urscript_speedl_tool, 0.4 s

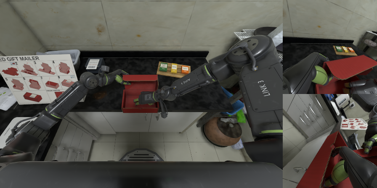R 20 603 347, -2 94 33, -100 -3 0, 90, tips 15 -6 124, 24 99 125, 6 98 125, -10 40 66, -21 39 59. L -70 478 422, 76 64 -7, -9 0 -100, 3, tips 15 -38 123, 24 -57 124, 6 -56 123, -10 -43 57, -22 -42 52. Base. Head 0 55. Camera 1413, 0 82 57, 100 0 0

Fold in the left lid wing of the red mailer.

speedl(in_tool([0.000, -0.001, 0.000, 0.00, 0.00, 0.00]), a=5) # right
rq_move(57) # right
set_thumb([0.000, 0.000, 0.000]) # right
set_index([0.002, -0.002, 0.003]) # right
set_middle([0.000, 0.000, 0.000]) # right
set_ring([0.000, 0.000, 0.000]) # right
set_little([0.000, 0.000, 0.000]) # right
speedl(in_tool([-0.006, 0.011, -0.004, 0.00, 0.00, 0.00]), a=5) # left
rq_move(229) # left
set_thumb([-0.002, 0.054, 0.019]) # left
set_index([0.005, -0.037, 0.010]) # left
set_middle([0.003, -0.032, 0.011]) # left
set_ring([0.000, 0.000, -0.003]) # left
set_little([-0.001, 0.000, -0.003]) # left
set_base([0.000, 0.000, 0.000])
set_head([0.00, 0.00])
